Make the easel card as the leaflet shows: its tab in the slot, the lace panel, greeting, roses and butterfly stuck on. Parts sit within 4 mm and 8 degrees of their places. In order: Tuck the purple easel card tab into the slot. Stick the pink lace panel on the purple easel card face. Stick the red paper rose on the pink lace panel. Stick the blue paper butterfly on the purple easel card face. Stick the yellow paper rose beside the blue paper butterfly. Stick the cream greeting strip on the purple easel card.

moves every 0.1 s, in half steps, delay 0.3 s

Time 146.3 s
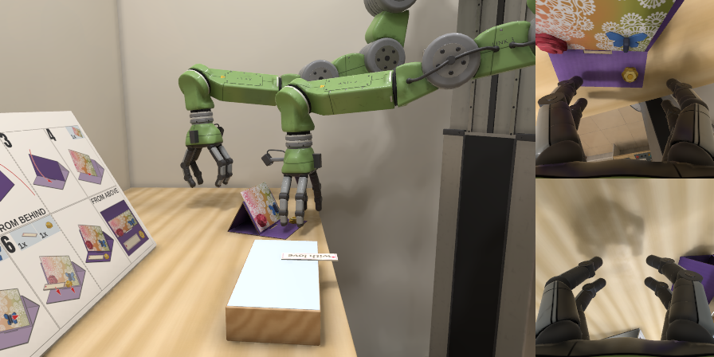C510 R462546508508600497592491461060t518462646i518538647m482538647r482462647e534482517 L521558471505600498539500592113t518564647i518435647m482435647r482566647e588479445

L495472435500492500500t500494500i500512500m500513500r500488500
L494476432500492500500t500493500i500512500m500512500r500489500
L494480432499492502500t500492500i500512500m500512500r500488500
L495482430499492502500t500492500i500512500m500512500r500488500
L495484430499494502500t500492500i500512500m500512500r500488500e502504481
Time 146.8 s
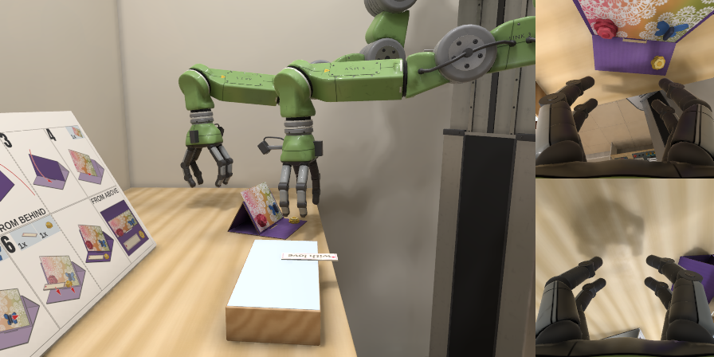C510 R462546508508600497592491461060t518462646i518538647m482538647r482462647e534482517 L519549457504600499533500594087t518554647i518451647m482452647r482549647e591476439

L495484430499494502500t500491500i500512500m500512500r500488500
L495486430499492502500t500491500i500511500m500510500r500488500
L493484430499492502500t500488500i500505500m500505500r500495500
L495484430500492500500t500488500i500504500m500504500r500495500
L495484430500492500500t500488500
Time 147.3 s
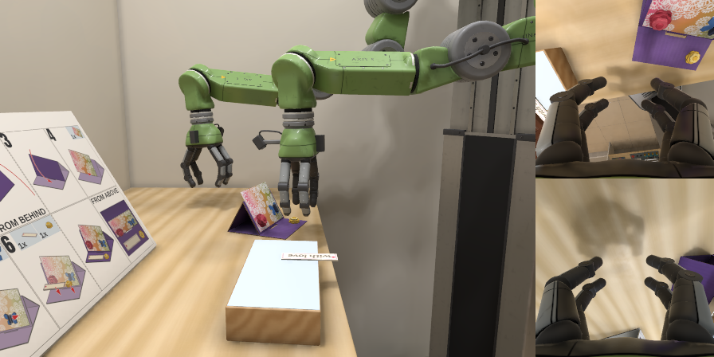C510 R462546508508600497592491461060t518462646i518538647m482538647r482462647e534483517 L517545439503600500527500596058t518542647i518468647m482469647r482533647e592476434

L495486430497492501500t500498499i500507499m500507499r500493499
L496488429497492501500t500496498i500511497m500511497r500489497
L493488430499492502500t500498500i500501500m500501500r500498500
L493492430499492502500t500494499i500503499m500503499r500497499
L495498430499492502500t500499501i500494501m500494501r500506501
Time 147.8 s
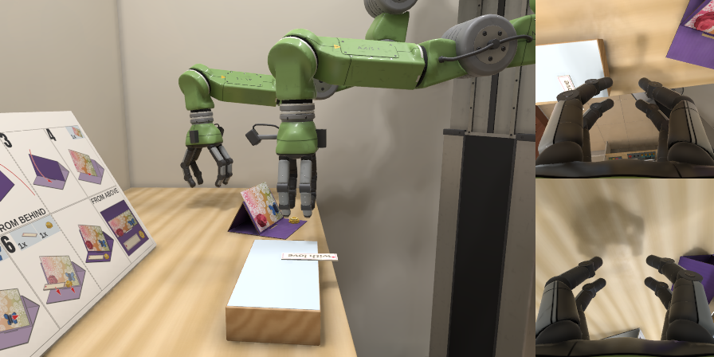C510 R462546508508600497592491461060t518462646i518538647m482538647r482462647e534483517 L515541421502600500520500598034t518526647i518476647m482476647r482524647e591475429

L496504433499492502500i500496501m500495501
L496508444499494502500
L498512454499496502500r500502501
L500512465499496502500
L500510476i500499500
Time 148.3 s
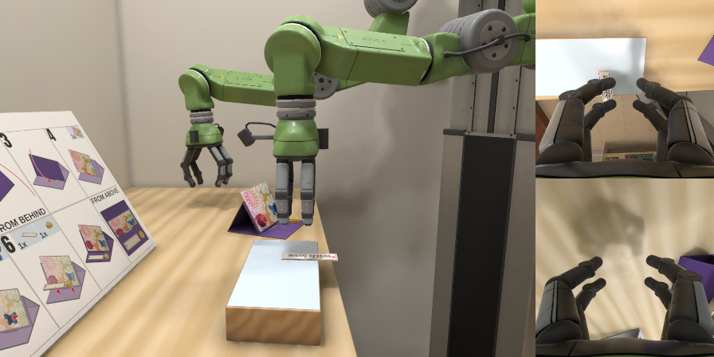C510 R462546508508600497592491461060t518462646i518538647m482538647r482462647e534483517 L513540403501600500512500599029t518524646i518478646m482478646r482522646e587474423

L501504487
hold
hold
hold
hold
